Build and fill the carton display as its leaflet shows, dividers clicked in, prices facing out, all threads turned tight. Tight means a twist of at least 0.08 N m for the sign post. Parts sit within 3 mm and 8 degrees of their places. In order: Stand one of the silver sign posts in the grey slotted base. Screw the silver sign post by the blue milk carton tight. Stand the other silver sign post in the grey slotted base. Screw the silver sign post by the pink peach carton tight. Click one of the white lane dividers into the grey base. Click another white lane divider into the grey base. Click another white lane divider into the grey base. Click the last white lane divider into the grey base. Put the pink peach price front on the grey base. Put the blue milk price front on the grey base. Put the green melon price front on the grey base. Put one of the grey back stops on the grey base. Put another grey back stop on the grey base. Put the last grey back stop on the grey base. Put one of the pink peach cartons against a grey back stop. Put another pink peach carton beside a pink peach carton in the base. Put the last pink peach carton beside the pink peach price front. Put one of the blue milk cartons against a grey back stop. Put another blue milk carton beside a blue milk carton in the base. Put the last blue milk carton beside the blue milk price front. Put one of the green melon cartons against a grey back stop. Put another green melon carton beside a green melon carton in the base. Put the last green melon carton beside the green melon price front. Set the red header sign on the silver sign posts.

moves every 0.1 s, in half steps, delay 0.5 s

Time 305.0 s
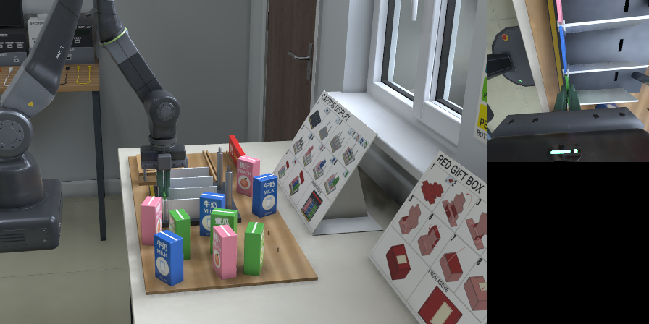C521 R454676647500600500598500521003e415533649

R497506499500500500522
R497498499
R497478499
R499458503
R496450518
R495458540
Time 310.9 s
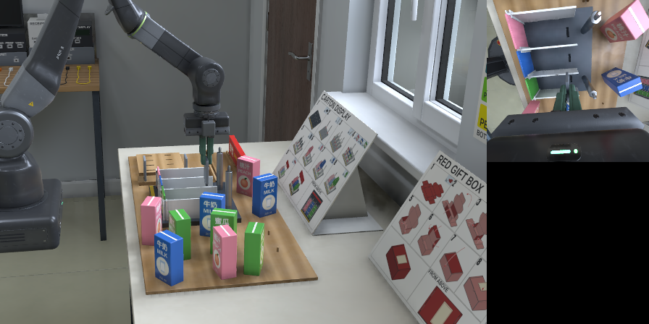C521 R483659655500600500598500521005e419535649

hold
hold
R498498501500502500500
hold
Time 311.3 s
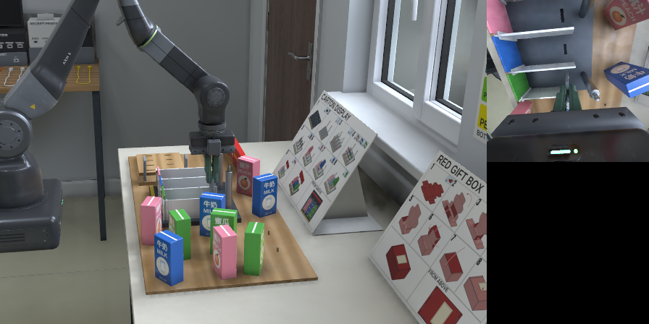C521 R485670653500600500598500521005e425540650

R498502501
R498506501
R498510501
R497510499
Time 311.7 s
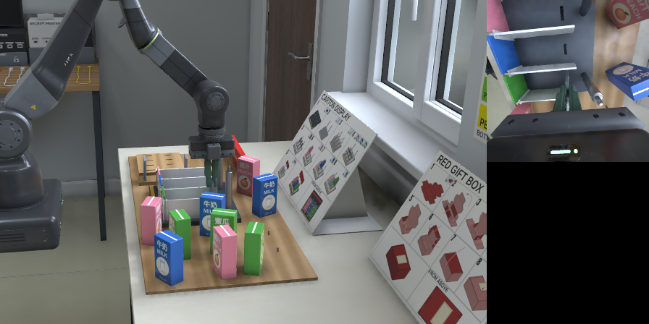C521 R484670653500600500598500521005e425540650

R497510499
R499510498
R499510498
R500510500
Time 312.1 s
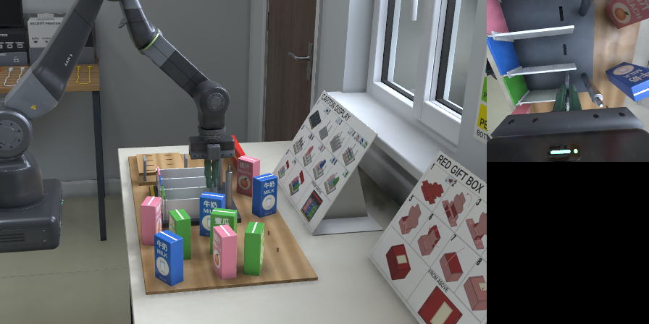C521 R484671653500600500598500520005e426540651

R498510501
R498508501
hold
hold
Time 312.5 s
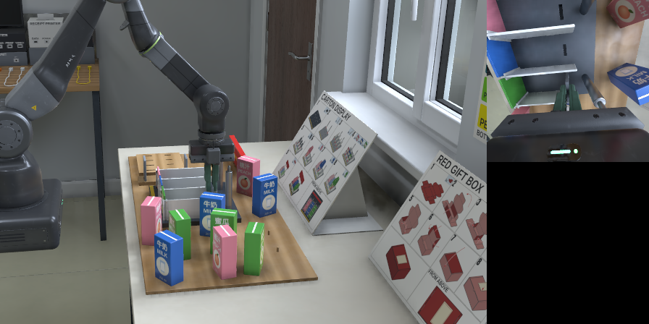C521 R484674653500600500598500520005e428542651

hold
hold
hold
R498500501
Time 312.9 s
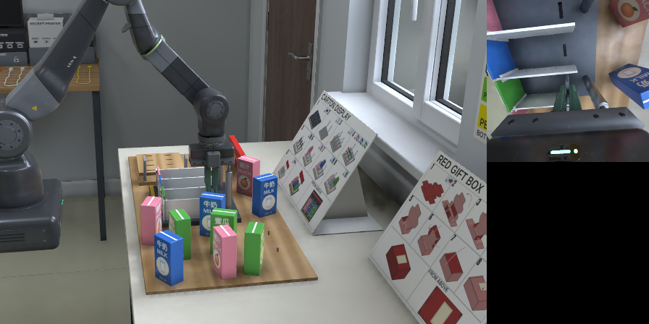C521 R484676654500600500598500520005e429543652

hold
hold
R498502501502500499520
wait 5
R499480498
R499450498
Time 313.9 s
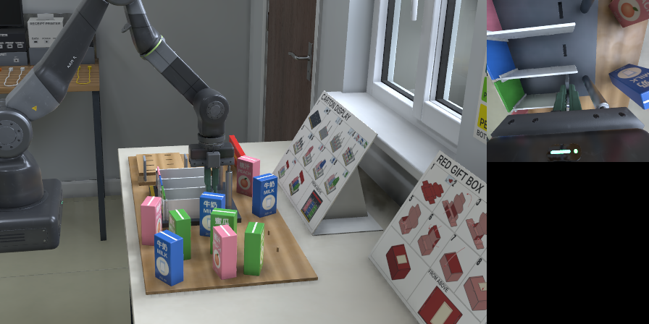C521 R484676654500600500598500520006e429543652

R497426499
R497416502
R491426521
R481448552
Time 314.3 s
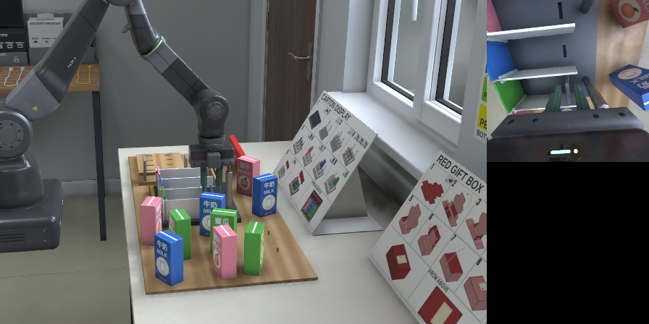C521 R484676654500600500598500520025e428542652

R469470584
R459484610
R453492625
R452496628500498500500
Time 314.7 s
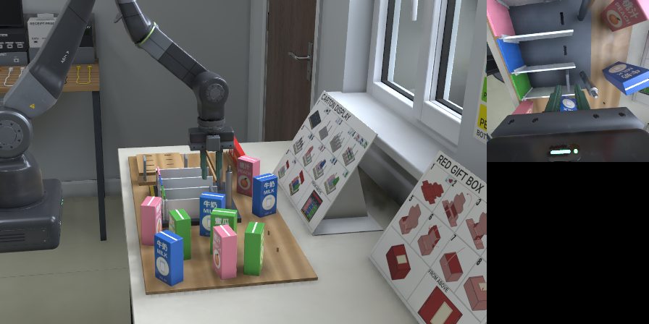C521 R484663654501600500598499520025e421536649

R452502628
R454510627
R456524618
R460542605
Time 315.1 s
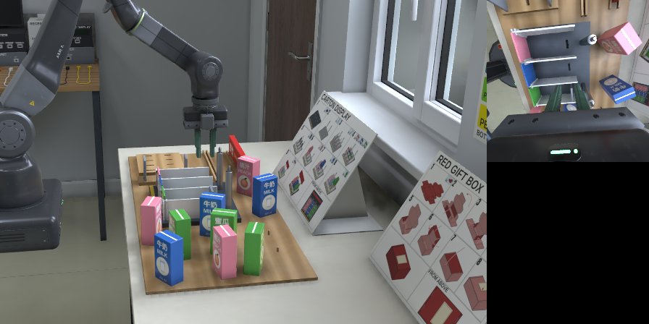C521 R478655671501600500598499520025e412533655

R471554578
R485558543
R495544516
R497520502
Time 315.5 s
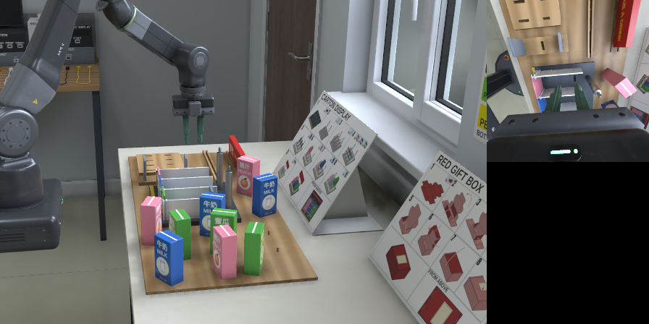C521 R467656702501600499598499521025e407536670

R496504497
hold
hold
hold
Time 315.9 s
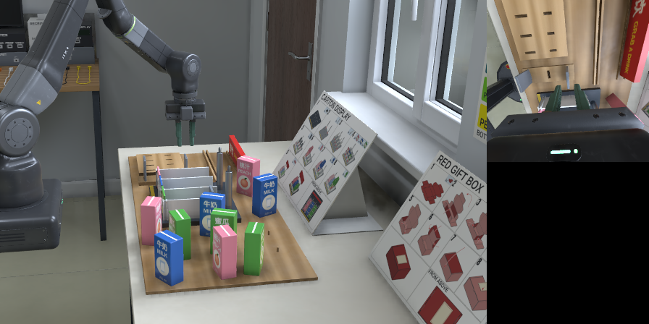C521 R462666716501600499598499521025e408541679

hold
R500496496
hold
hold
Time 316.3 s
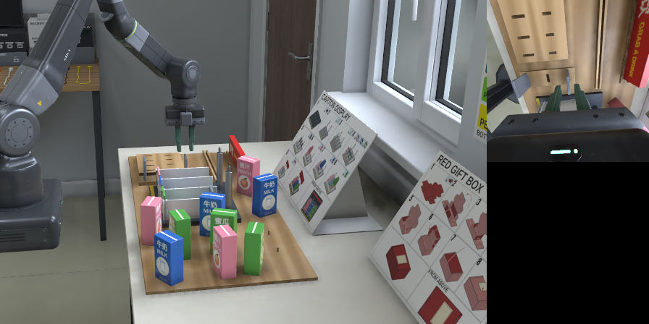C521 R462669716501600500598499521025e409543681

hold
R499516498500500500491
R500532496500502500500
R501536497
R499530498
R497518499
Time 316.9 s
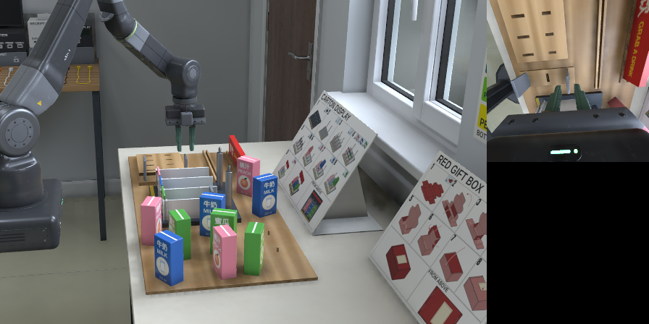C521 R462669716501600500598499521025e409543681

R498504497
R498498497
hold
R499498498500500500484
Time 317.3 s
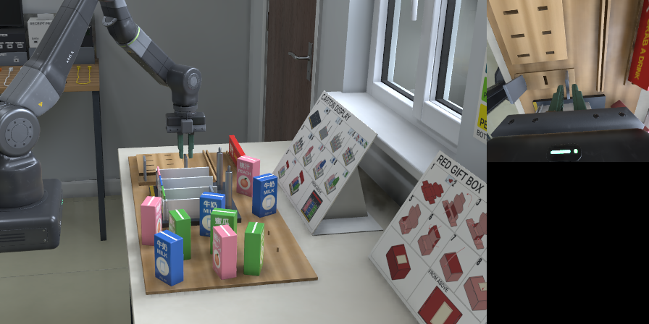C521 R462676716500600500598500520016e412546684

hold
hold
hold
hold
hold
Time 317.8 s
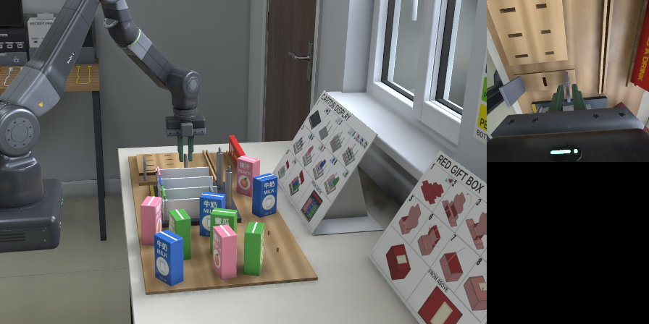C521 R462677716501600500598500520016e412547684

hold
hold
R498484497
R498464497
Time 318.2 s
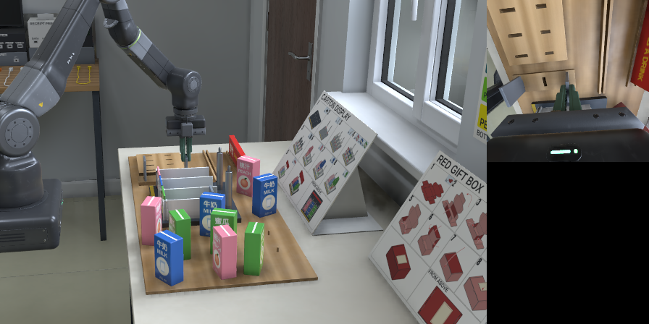C521 R462677716500600500598500520005e412547684

R501442493
R506426485
R515424469
R524436450
R539458426
R548480409
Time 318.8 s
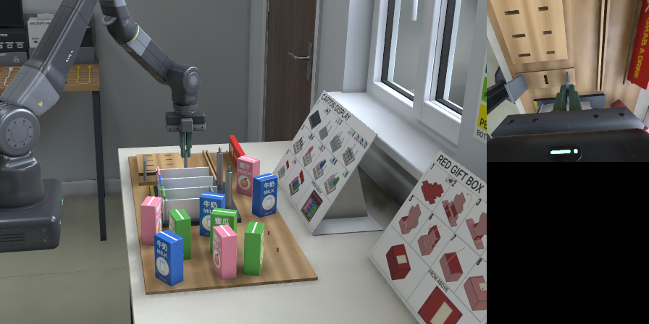C521 R462670715501600500598499520005e410543681

R549500408
R543516421
R524536450
R508552477
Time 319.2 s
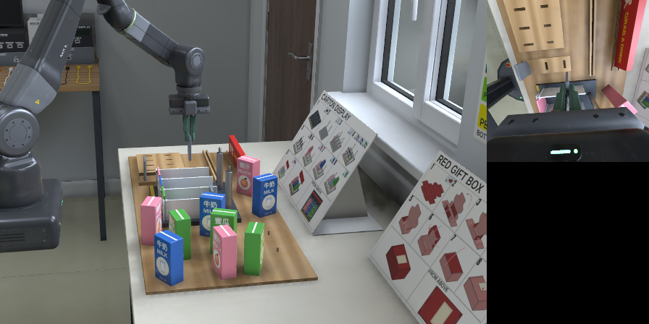C521 R468657705500600500598500520005e408537671

R501554493
R499548498
R499528498
hold
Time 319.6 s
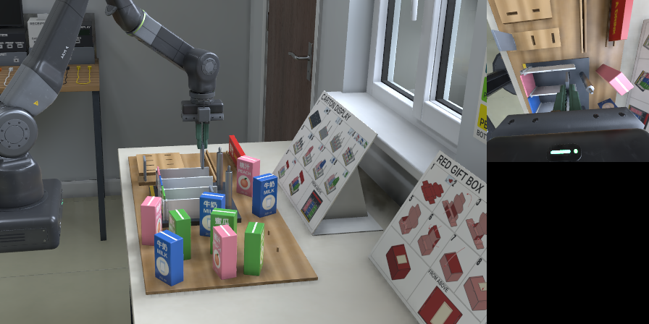C521 R477660689500600500598500520005e414538665

R497498499
hold
hold
hold
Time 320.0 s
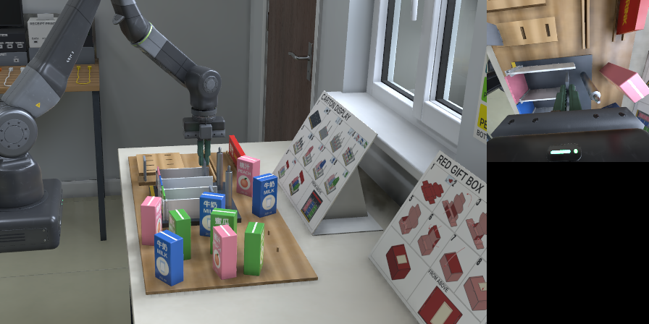C521 R477671689500600500598500520005e419542668

R499502498
R499506498
R497510499
R497510499
R497510499
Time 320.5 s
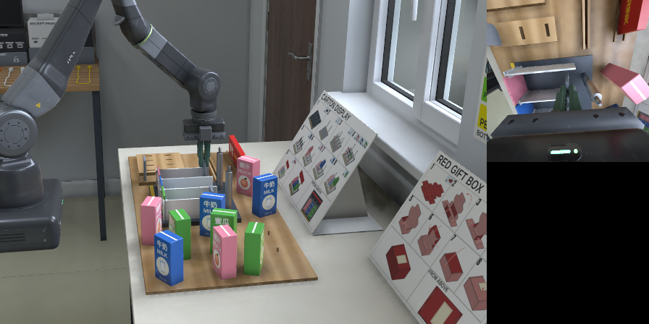C521 R477670689500600500598500520005e419542668

R496510497
R496510497
R499508498
R499508498
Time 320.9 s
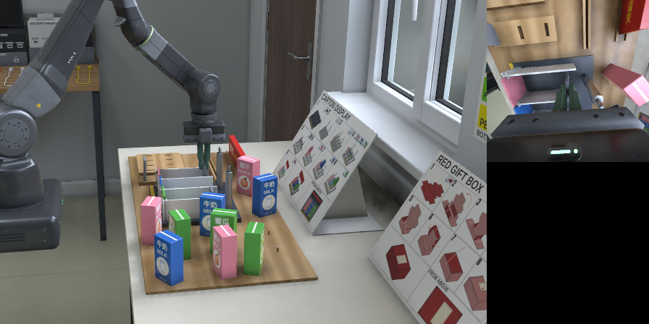C521 R477673689500600500598500520005e420543669

R499508498
hold
hold
R497502499500500500520
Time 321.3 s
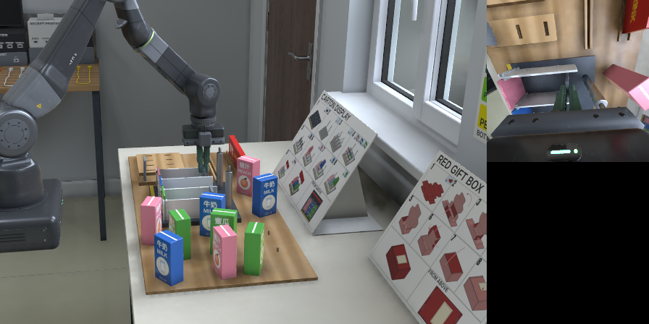C521 R477675689500600500598500520005e421544670

hold
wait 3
R499500498
R499482498
R499452498
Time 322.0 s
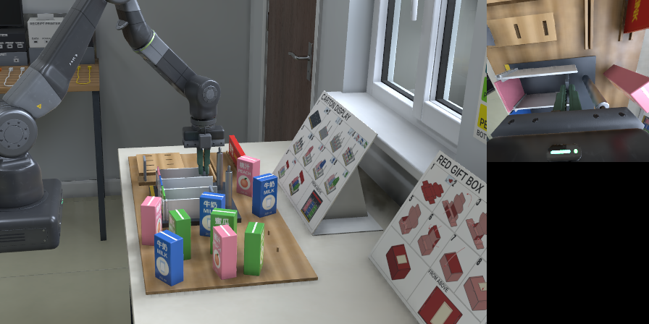C521 R477676689500600500598500520005e422545670

R497426499
R497412499
R484420504
R455444518
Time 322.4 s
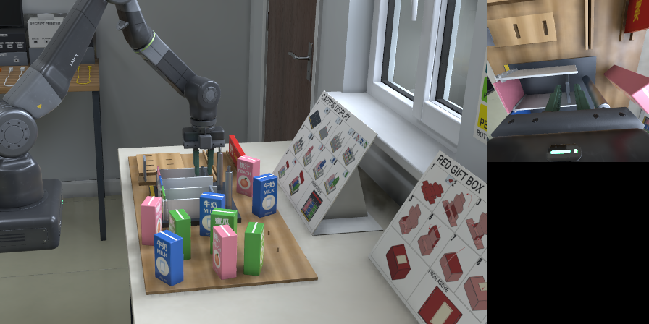C521 R477676689500600500598500520025e421544670

R424466536
R396482547
R381494553500498500500
R377506555
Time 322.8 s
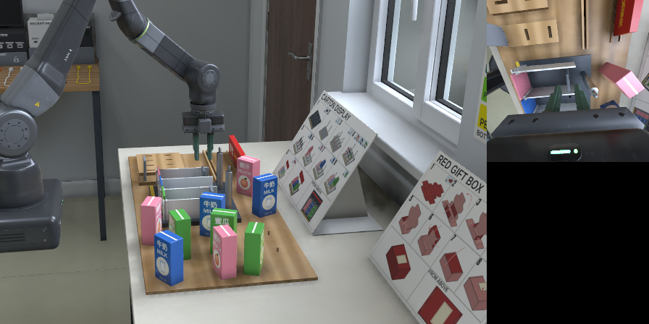C521 R477663689501600500598500520025e415538666

R387522552
R403544543
R428558531
R460562518
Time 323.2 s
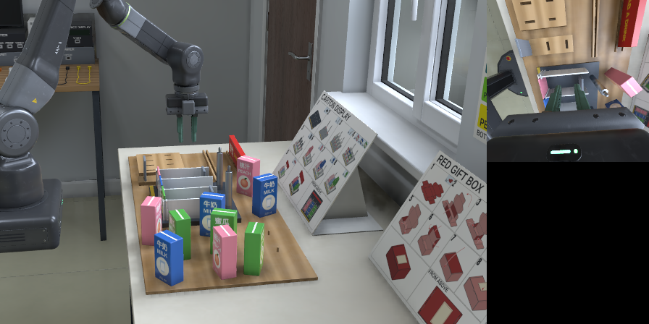C521 R459654697501600500598499520025e399530665

R483548507
R496524500
hold
hold
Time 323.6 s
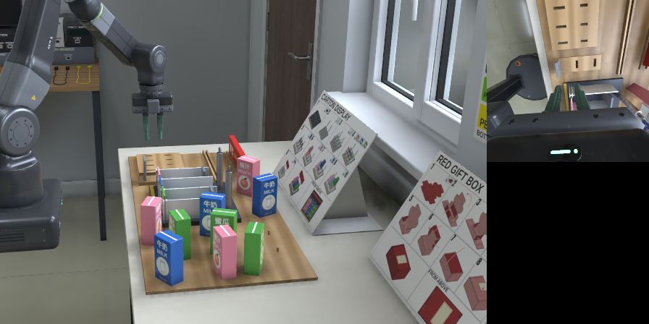C521 R436661708501600499598499521025e391531672

hold
R501516497501498502491
R501532497
R502538499500500500500
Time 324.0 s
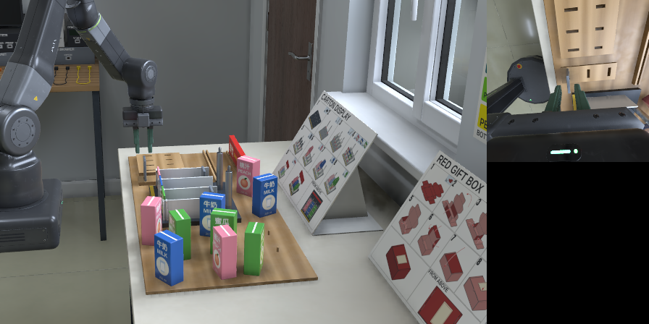C521 R433669709501600499598499521025e393533676

R500532500
R499518498
hold
hold
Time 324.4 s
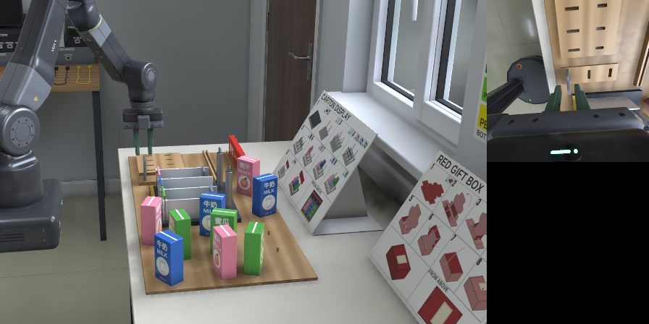C521 R433671709500600500598500521025e393534677

hold
hold
R499498498500500500484
hold
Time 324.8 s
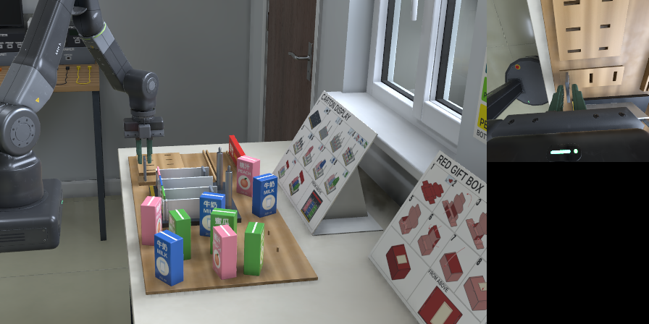C521 R433677710500600500598500521016e396538682

hold
hold
hold
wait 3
R500482496
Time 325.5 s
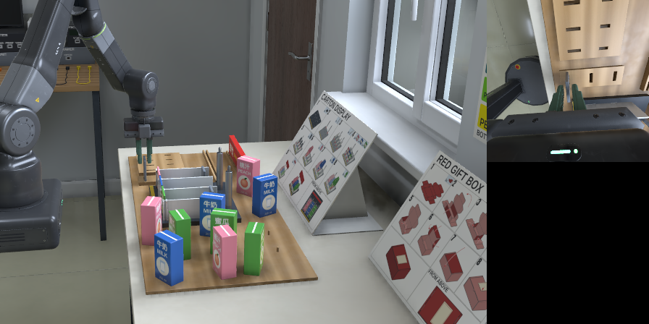C521 R433677710500600500598500521005e396538682

R502460495
R509436488
R524424477
R553428456
R578442435
R596464421
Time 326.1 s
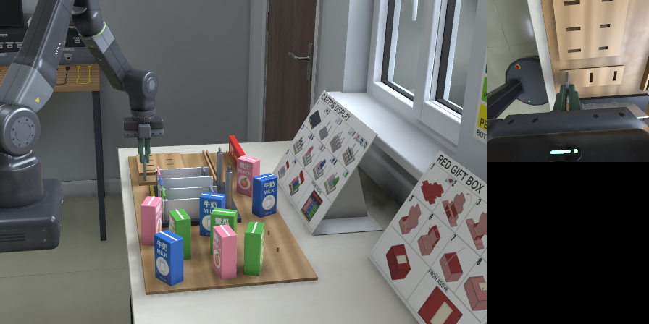C521 R433674709500600500598500521005e395535679

R603482414
R607496413
R606502411499502498500
R602508415
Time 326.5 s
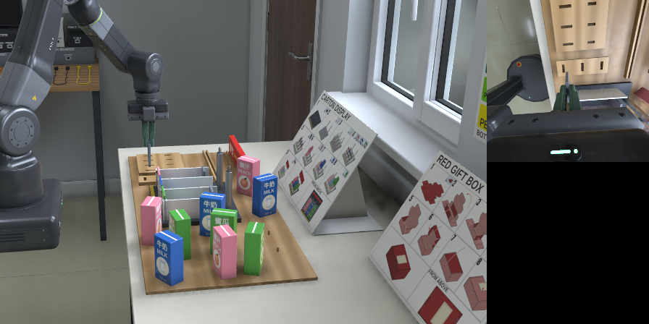C521 R441660703500600500598500521005e394529666

R590516424
R560532448
R531546473
R511556491
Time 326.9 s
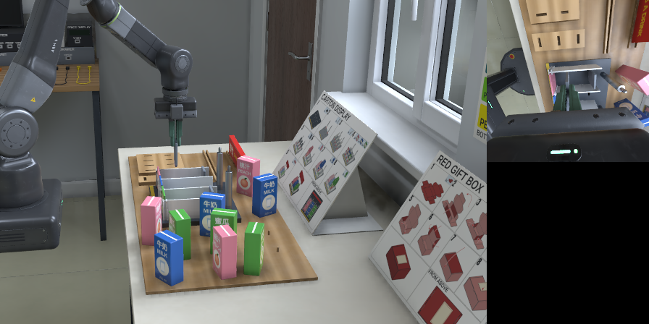C521 R463656685499600500598500521005e406531659

R503558496
R497538499
R497512499
hold
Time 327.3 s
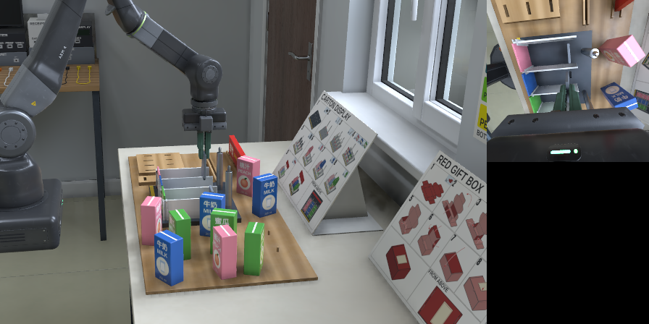C521 R480661671500600500598500520005e418537657

hold
hold
hold
hold
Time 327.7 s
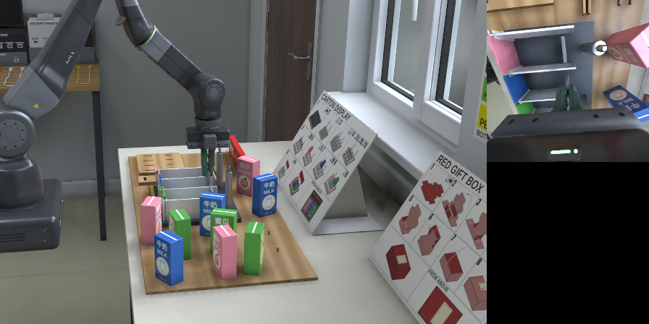C521 R481671671500600500598500520005e422541659

R498498501
hold
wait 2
R497502499
R497506499
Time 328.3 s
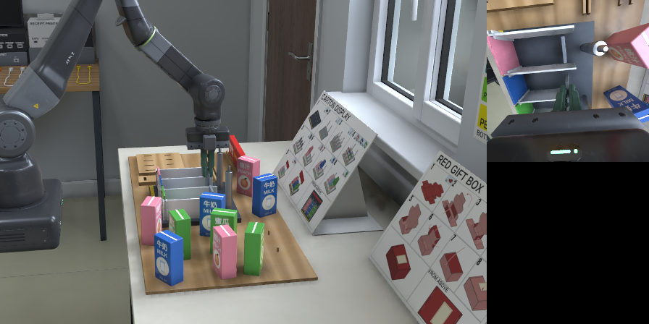C521 R481671671500600500598500520005e422541659

R497510499
R499510498
R499510498
R497510499
R497510499
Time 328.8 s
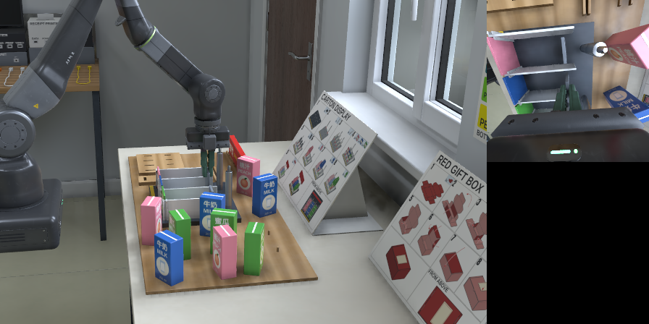C521 R481671671500600500598500520005e423541660

R497510499
R499510498
R499508498
hold
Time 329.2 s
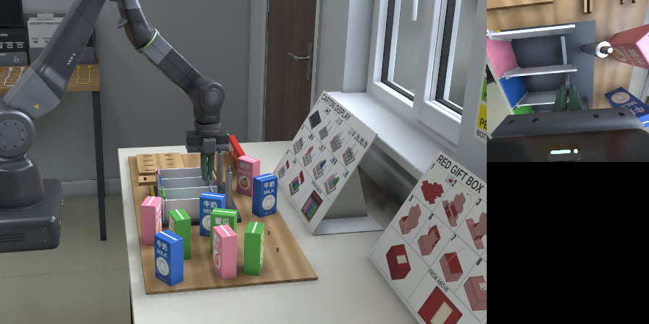C521 R481674671500600500598500520005e424542661

R499498498
hold
hold
R497498499
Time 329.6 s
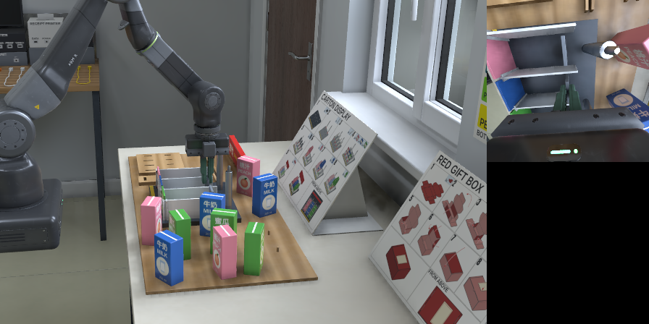C521 R481676671500600500598500520005e425543661

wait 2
R499498498500500500540
R499500498500500500540
R498500501500500500540
R498498501500500500540
R499498498500500500540
R499498498502500499520
hold
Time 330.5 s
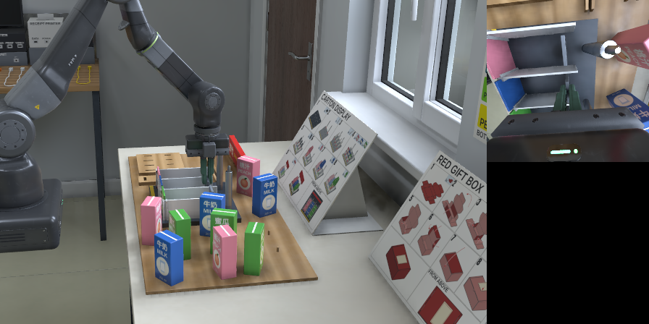C521 R481676671500600500598500520005e425543661

R497498499500500500500
hold
hold
R500484500500508500500
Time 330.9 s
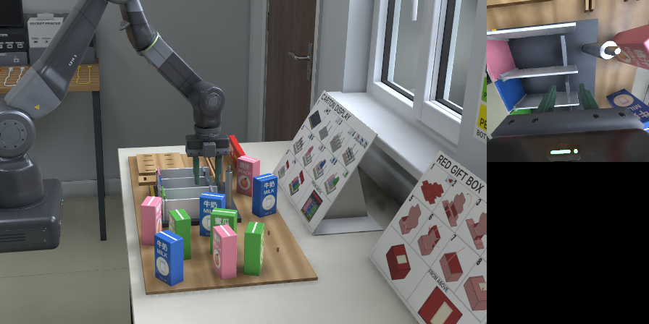C521 R481676671500600500598500520045e425543661

R503452501500522500500
R512422509500538500500
R530406525500550500500
R551416542500558500500
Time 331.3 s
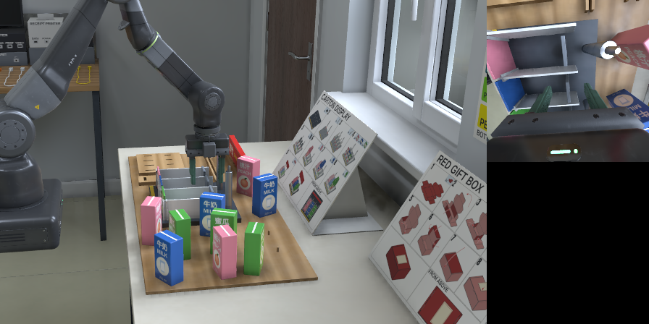C521 R480676671500600500598500520063e425543661

R575444561500562500500
R588476572500562500500
R590504575500560500500
R574524562502548499500
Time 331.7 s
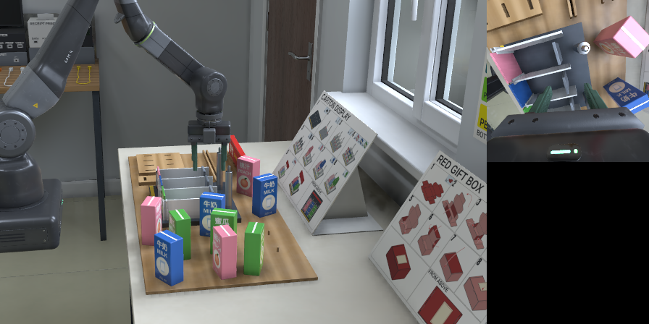C521 R484661674500600500600500495063e419538658

R546540536502526499500
R520536516
R505520504
R500504500502500499500
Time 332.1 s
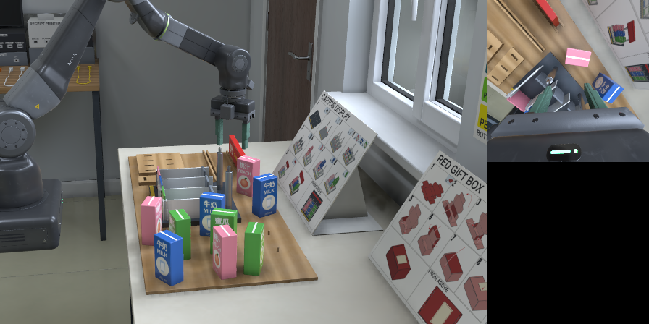C521 R502655688500600499587500451063e427546665

hold
R499498498500500500500
hold
hold
